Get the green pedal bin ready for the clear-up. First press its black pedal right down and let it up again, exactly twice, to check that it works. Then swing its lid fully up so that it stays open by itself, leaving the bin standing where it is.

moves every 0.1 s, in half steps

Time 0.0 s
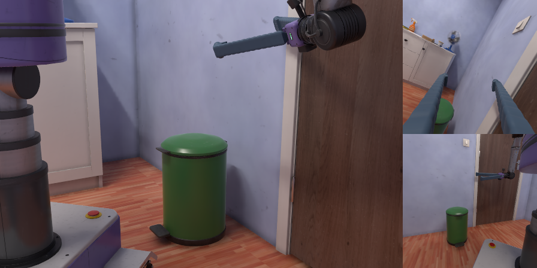C514 R535507579465507593586464536190e531400483

R500498500500500500460
R487506502498500499460
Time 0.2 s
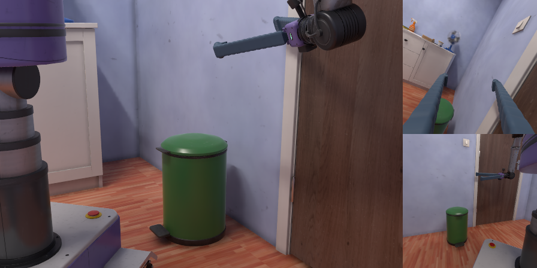C514 R535507579465507593586464536183e531400483

R466518505496502500460
R444532507493506500460
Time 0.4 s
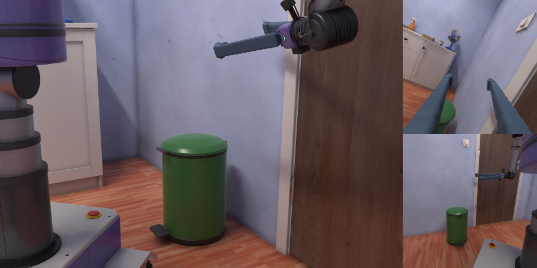C514 R531510579466509594587465535144e531399483

R429544508488506500460
R418552511483506501460
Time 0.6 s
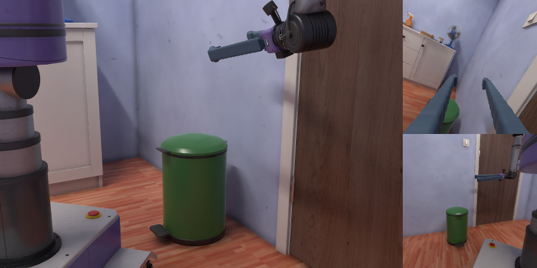C514 R523515580469513594588467533104e531397483

R413558512480508502460
R410562513478508501460
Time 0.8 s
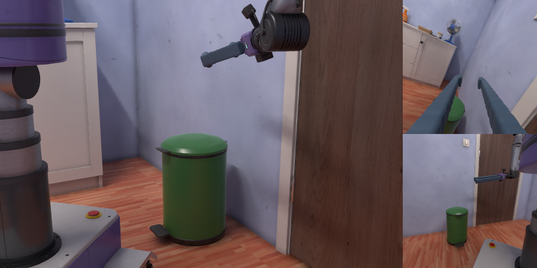C514 R513522582474519595590470531060e531395483

R413564512476508501460
R416566514473510502460
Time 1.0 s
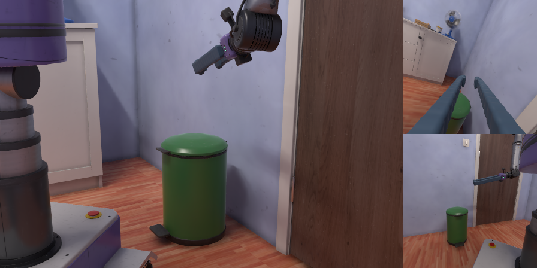C514 R504530583478527594592473529024e531394484

R416566514473510502462
R418568515472512504500
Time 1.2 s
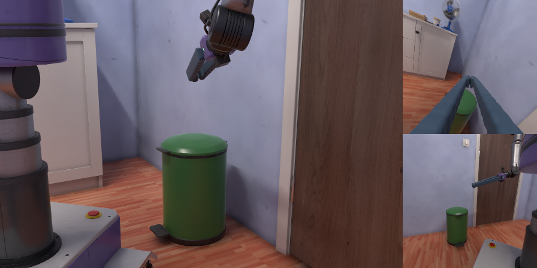C514 R495537585483535592593476526000e531393486

R421570514472512504500
R421574514471514505500
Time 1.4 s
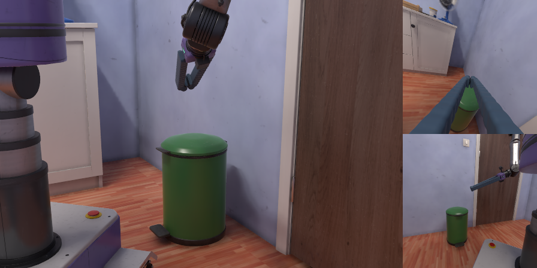C514 R486545587488544589595480523000e531395491

R425576515472516506500
R427578516472516506500
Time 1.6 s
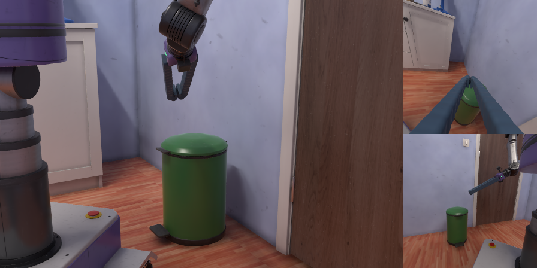C514 R478554588492552585597485518000e531399499

R429582515472516506500
R437582515472518506500
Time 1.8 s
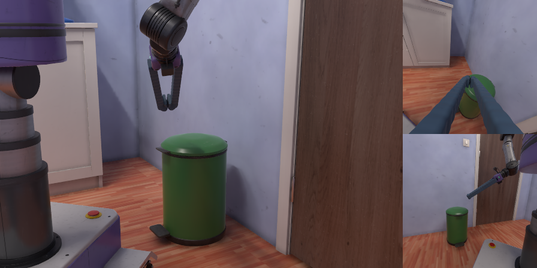C514 R470563590496560580598489514000e530405511

R442580514474518505500
R450576512476516504500
